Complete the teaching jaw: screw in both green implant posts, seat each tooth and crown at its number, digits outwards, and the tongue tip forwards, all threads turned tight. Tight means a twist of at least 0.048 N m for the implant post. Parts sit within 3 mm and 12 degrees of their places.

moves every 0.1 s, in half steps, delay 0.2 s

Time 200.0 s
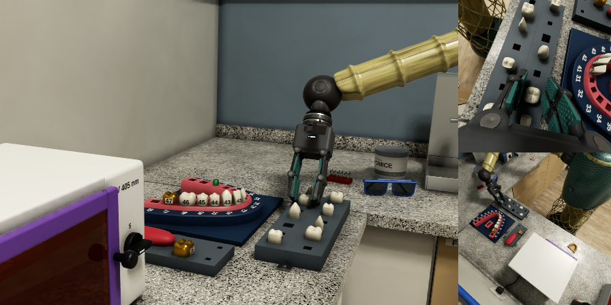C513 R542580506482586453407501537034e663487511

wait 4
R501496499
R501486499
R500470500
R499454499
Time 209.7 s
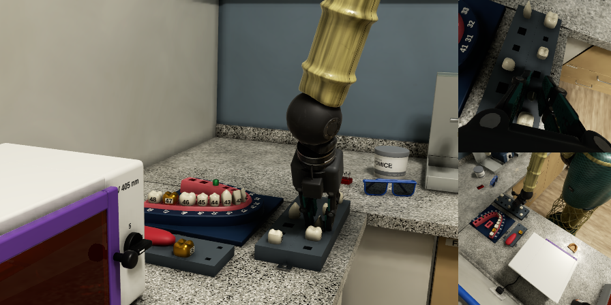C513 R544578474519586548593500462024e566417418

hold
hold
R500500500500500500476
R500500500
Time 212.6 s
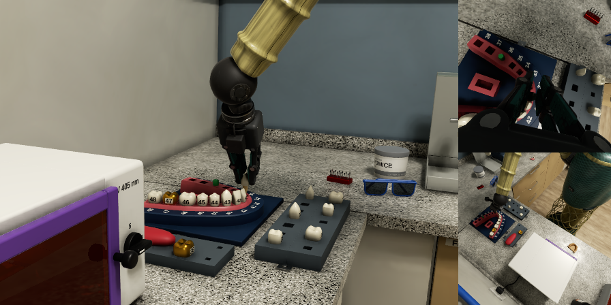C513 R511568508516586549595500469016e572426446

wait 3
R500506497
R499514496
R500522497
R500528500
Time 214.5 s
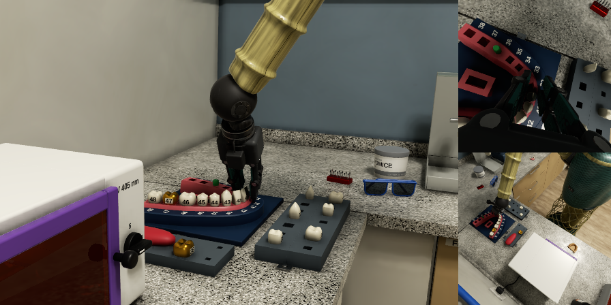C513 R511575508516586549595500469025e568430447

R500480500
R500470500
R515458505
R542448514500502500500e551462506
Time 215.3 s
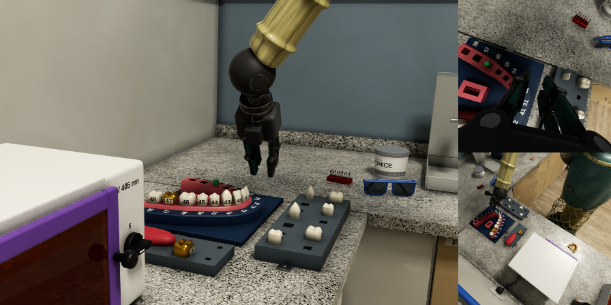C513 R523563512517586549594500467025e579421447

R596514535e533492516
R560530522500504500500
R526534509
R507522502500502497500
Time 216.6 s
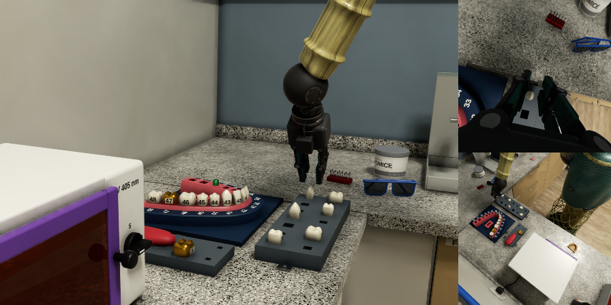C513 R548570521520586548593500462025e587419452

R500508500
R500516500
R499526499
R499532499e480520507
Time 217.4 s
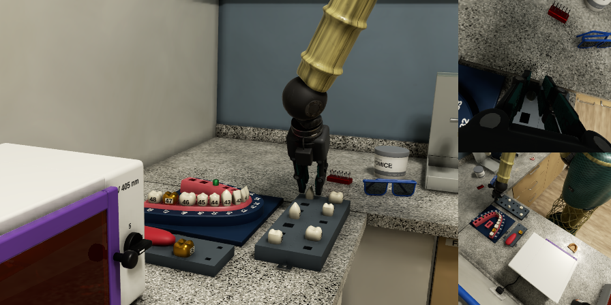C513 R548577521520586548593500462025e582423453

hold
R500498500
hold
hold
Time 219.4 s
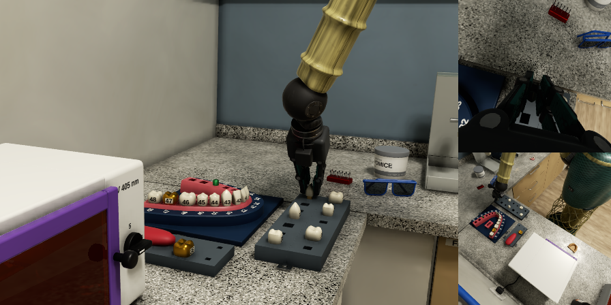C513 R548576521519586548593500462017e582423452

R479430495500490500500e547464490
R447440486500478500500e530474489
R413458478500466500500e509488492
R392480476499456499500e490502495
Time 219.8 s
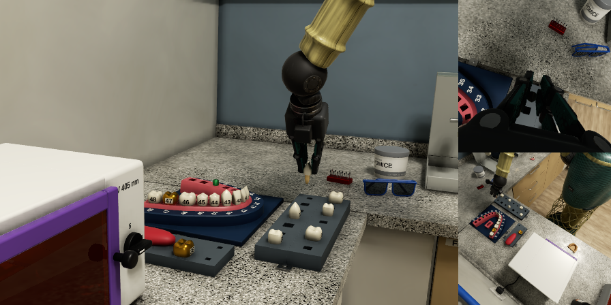C513 R544563520517586549595500468017e591416451

R385496474499452499500e479514500
R391512474500454500500e470522505
R406526476501460501500e464526508
R440538484501474501500e464526505
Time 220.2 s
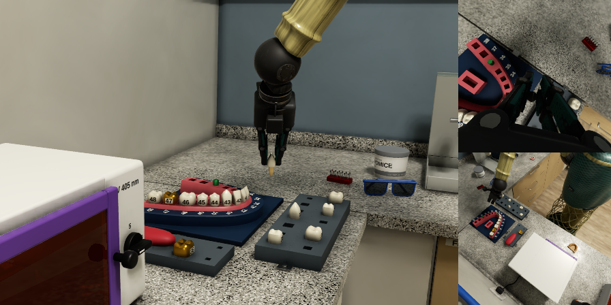C513 R521559515502586551600498499017e590416450

R472540493500488503500
R493530495499494501500
R500514497500498500500
hold
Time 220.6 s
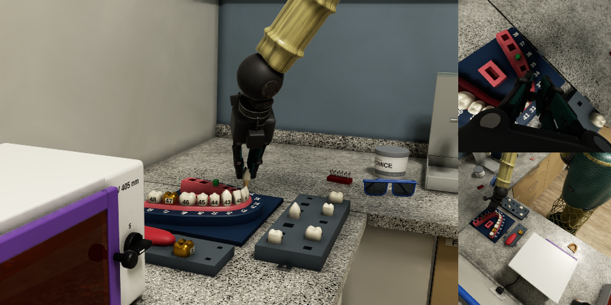C513 R510567513493586551599499516017e582422451

R500502500
hold
hold
hold
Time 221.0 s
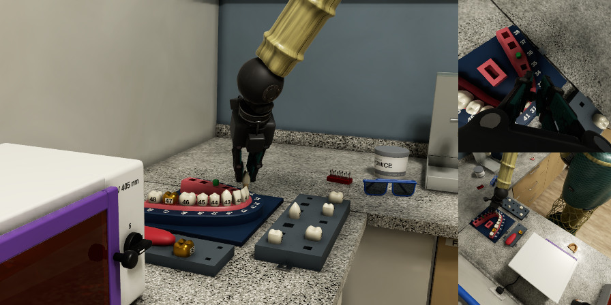C513 R510568513493586551599499516017e581423451

hold
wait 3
R500504500
R499512499
R499524499
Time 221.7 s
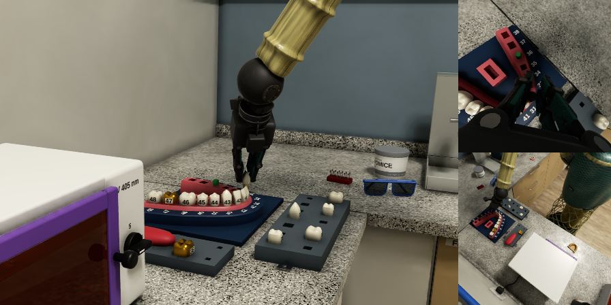C513 R510568513493586551599499516017e580423451

R500530500
R500526500
R500518500
R500510497
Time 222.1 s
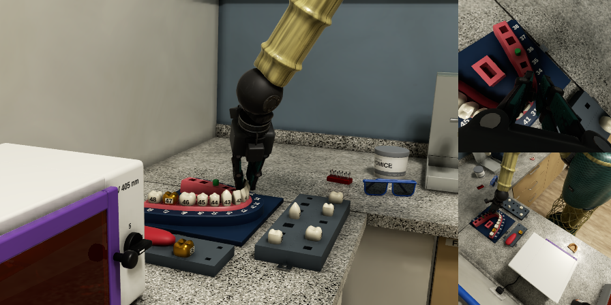C513 R510573513493586551599499516017e577425450

hold
hold
R500502500499500501512
hold
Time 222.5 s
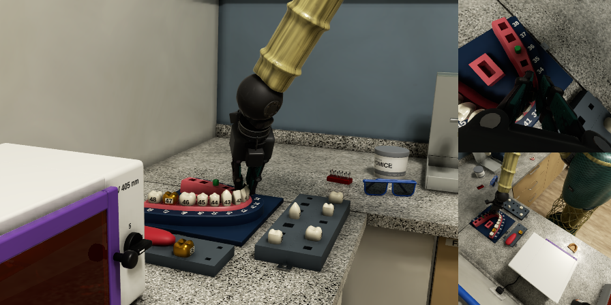C513 R510575513493586551599499516017e574427450

R500500500500500500500
R500498500
Re505500506
R500494500
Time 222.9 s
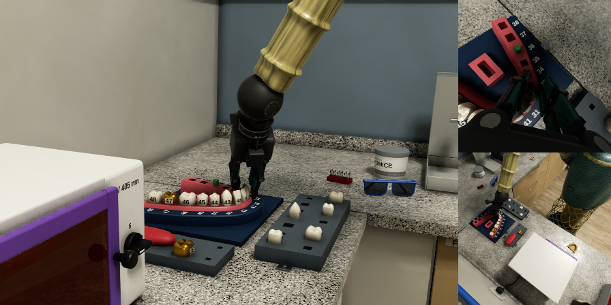C513 R510575513492586551599499516029e575427450

R500486500
R499474499
R503464495500502500500
R519452483500510500500
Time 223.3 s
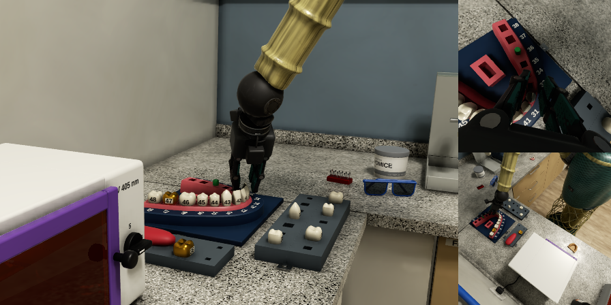C513 R510573513492586551599499516029e576426451

R539448468500524500500e530458470
R563466444500540500500e514460453
R582492427500550500500e496468439
R585506421500554500500e488476438
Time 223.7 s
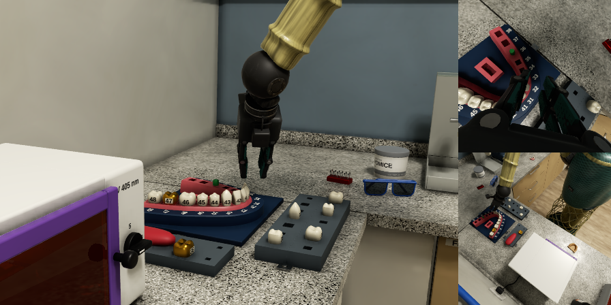C513 R516563508498586551600500504029e582419447

R580512428500552500500e486484451
R558526451499536499500
R530536476499518499500
R510530491499508499500
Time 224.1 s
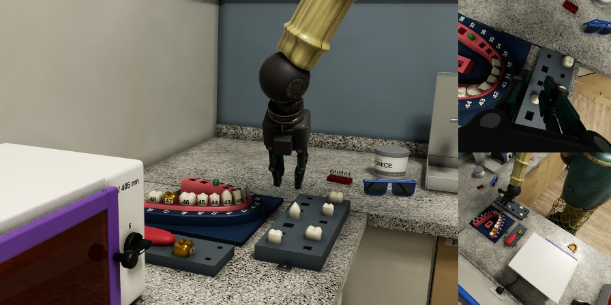C513 R533565492516586549595501467029e580413434

R502516496
hold
hold
hold
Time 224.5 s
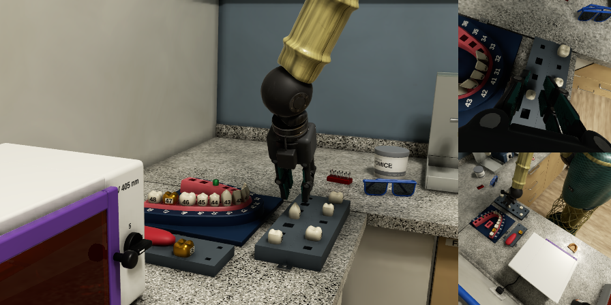C513 R535570490519586548593500462029e575415432

hold
R500500500
R500502500
R500510500500502500500
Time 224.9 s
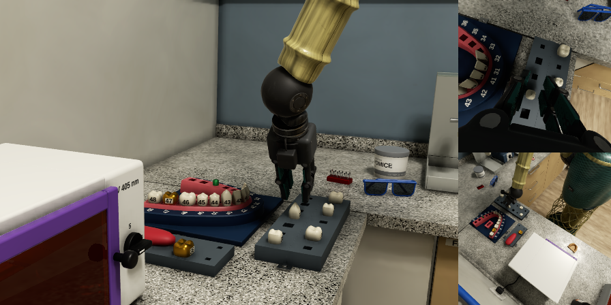C513 R535570490519586548593500463029e575415432

R500518500
R499528499e480518505
R499532499
R500530500
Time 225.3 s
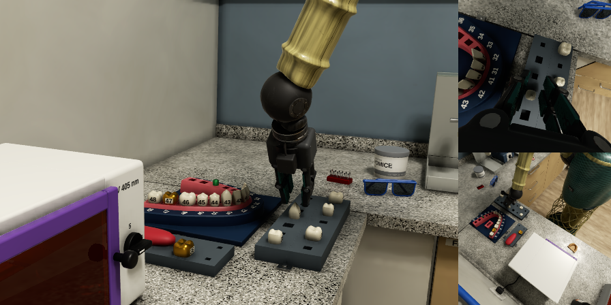C513 R535573490520586547592500462029e573417432

R500522500
hold
hold
hold
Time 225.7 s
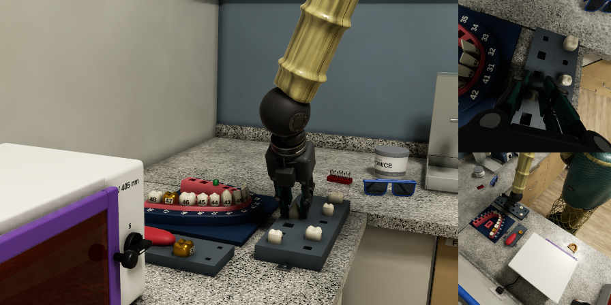C513 R535579490520586547592500462029e568421433

hold
R500500500501500499471
hold
hold
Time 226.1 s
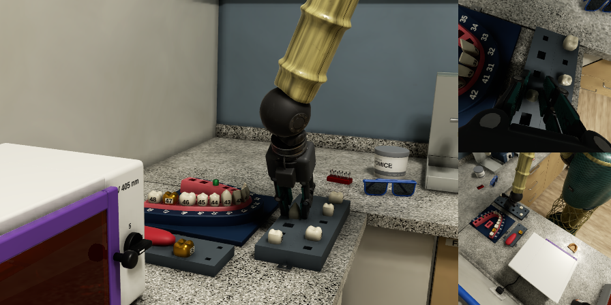C513 R535579490520586547592500462029e568421433

hold
hold
hold
R499494499
R499486499
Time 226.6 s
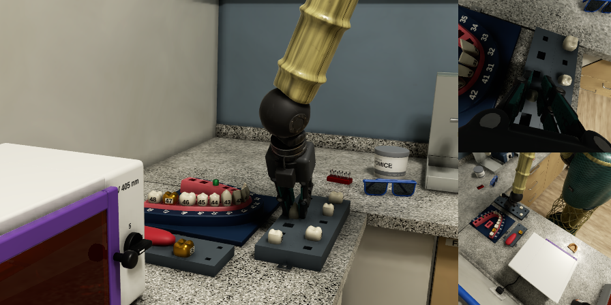C513 R535579490520585548592500462020e568421432

R500470500e531480510
R499454501e543472509
R494440505499494501500e551464506
R487436512499486499500e554464506
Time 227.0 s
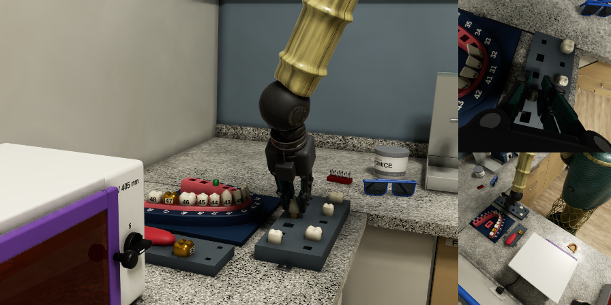C513 R535574490520585548592500462020e571419432

R470440530500470500500e552474516
R451456547500454500500e547486528
R440476556500442500500e535500542
R436492560500438500500e527510551
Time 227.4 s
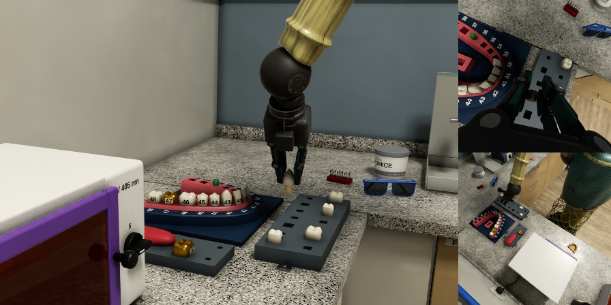C513 R530561494512586550597500478020e582412434

R436498560500436500500e526518560
R436502560501436501500e530524570
R440516556500440503500
R448530550500448503500
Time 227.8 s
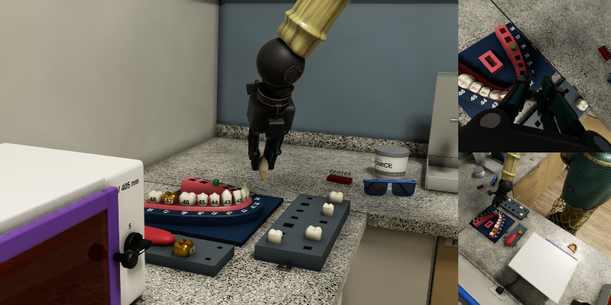C513 R517559508490586550597498523020e590414446

R464538532501466501500
R481536512501482501500e483526520
R493524498e485516508
R499512499e490508501
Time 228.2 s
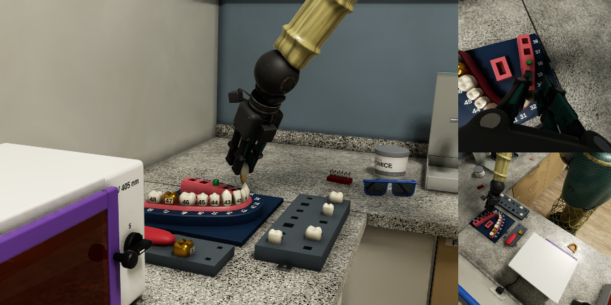C513 R507566517474586544585499553020e593422460

Re494504500
hold
hold
hold
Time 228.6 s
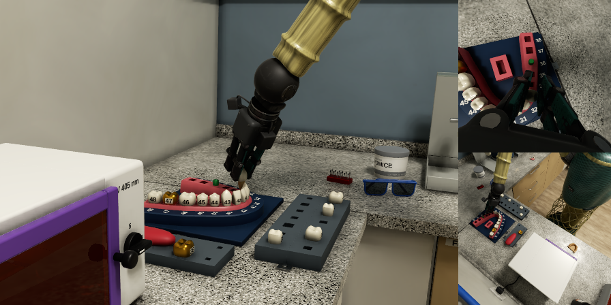C513 R507568517473586544584499554020e591424461

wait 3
R500506500
R500512500
R500522500
R500530500499500499500
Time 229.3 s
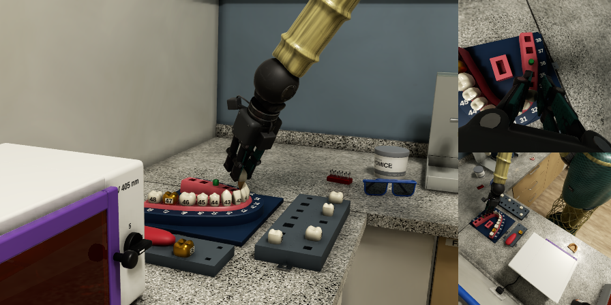C513 R507569517473586544584499554020e590424461

R500528497
R500520497
R500510497
hold
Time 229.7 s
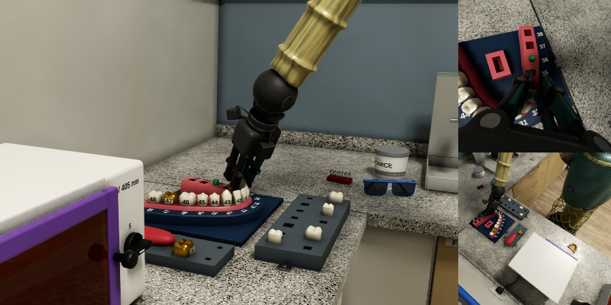C513 R507574517474586543584499554020e586427461

hold
R500502500500500500510
R501502499500500500508
hold
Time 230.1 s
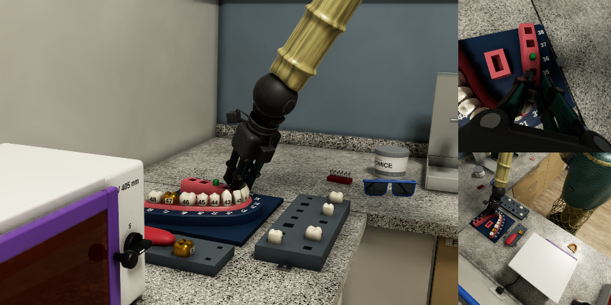C513 R507575517473586543584499554020e585428461

hold
R500500500
R500494500
R500488500
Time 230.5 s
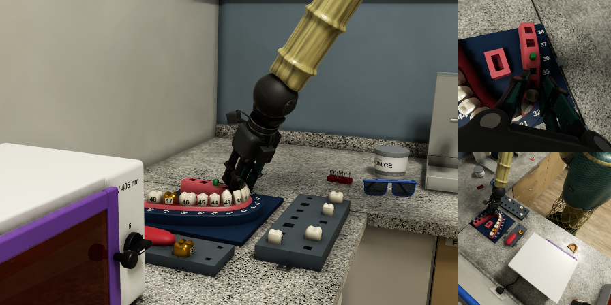C513 R507576517473586543584499554029e585428461

R500474500
R503462497500502500500
R522450488500514500500
R548448476500530500500e528452462
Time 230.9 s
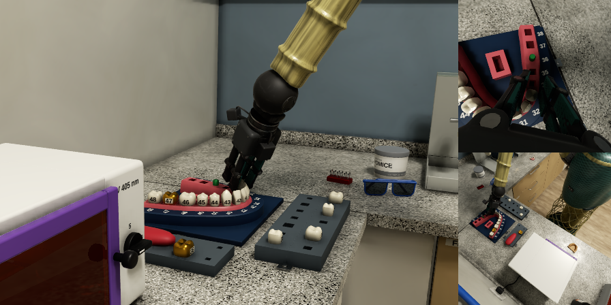C513 R507573517473586543584499554029e587426461

R580466460500548500500e509450438
R605488449500564500500e487456423
R616502444501572499500e483464424
R619504444500572497500e488472438
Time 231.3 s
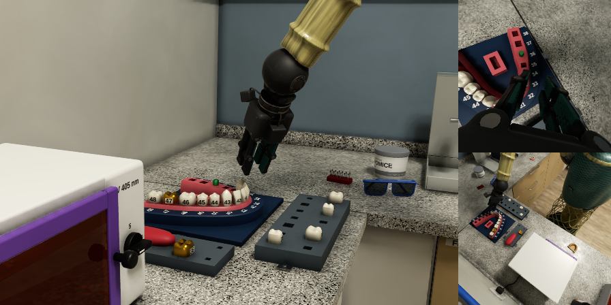C513 R517563512482586548594500535029e591417452

R618508446499570499500e493480453
R608512449499564499500e492488467
R573526464500546497500e481502485
R539536481500526497500e470516500
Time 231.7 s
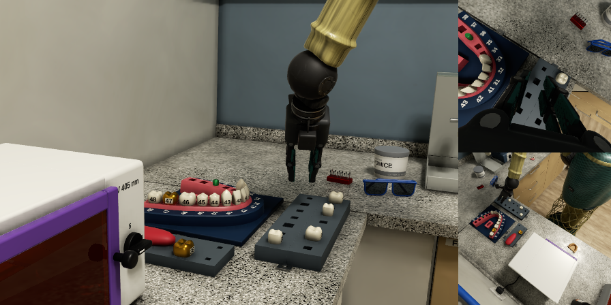C513 R542564500508586550599500484029e588410437

R515532492e474516504
R504516499
hold
R501500499
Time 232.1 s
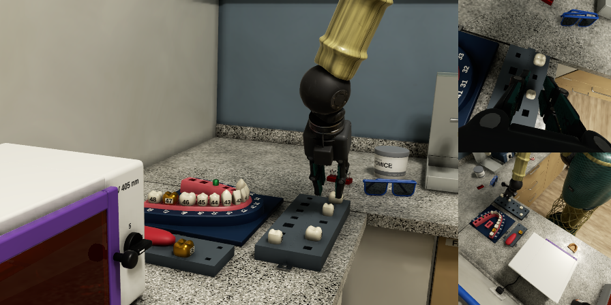C513 R552570495520586548593500462029e583412435

hold
hold
hold
R501508499
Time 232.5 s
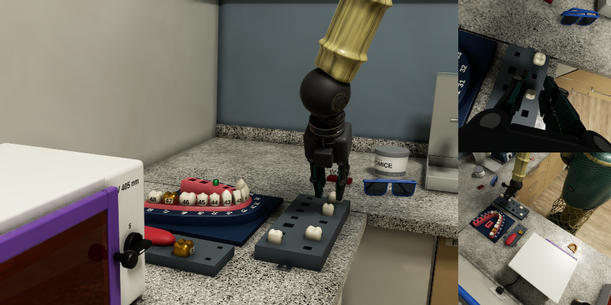C513 R553570495520586548593499462029e583412436

R501518499
R499528499
R499532499
R499528499e473520500
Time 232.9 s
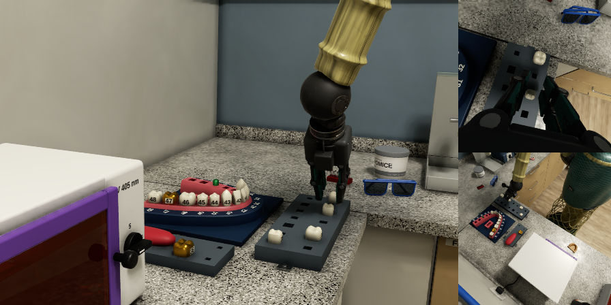C513 R553572495520586547592499462029e581413435

R500522500e481516503
Re490508501
hold
hold
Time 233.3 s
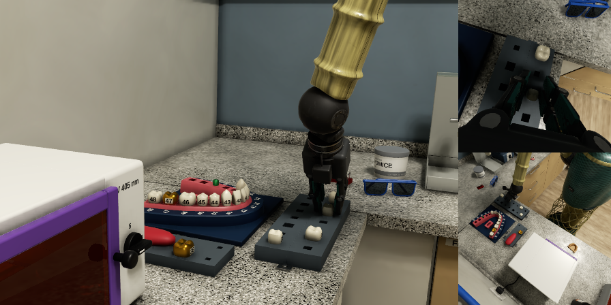C513 R553578495520586548593499462029e575418436

hold
R500502500500500500471
hold
hold
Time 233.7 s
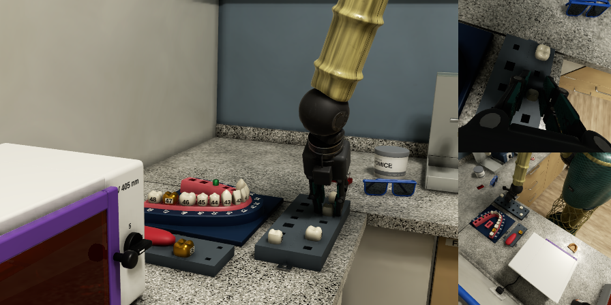C513 R553579495520586548593500462029e574418435

hold
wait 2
R500494500
R500486500
R500470500
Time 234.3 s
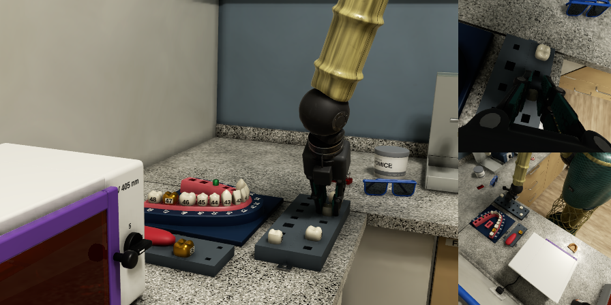C513 R553579495520586548593500462020e574418435

R500456500e545470502
R494440503500496500500e559462503
R485432508500490500500e565462504
R462436521500476500500e559470509
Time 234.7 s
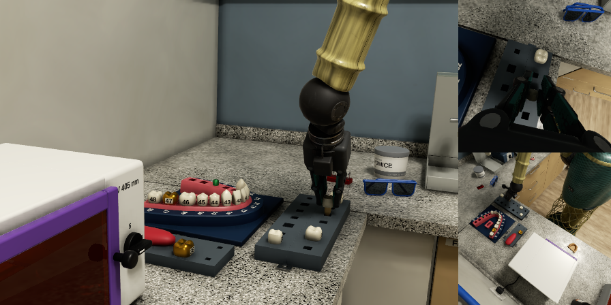C513 R552573495520586548593500462020e580414435

R436450533500460500500e546486521
R415472544500446500500e527502533
R405490550500438500500e516516545
R401498551501436501500e511524554
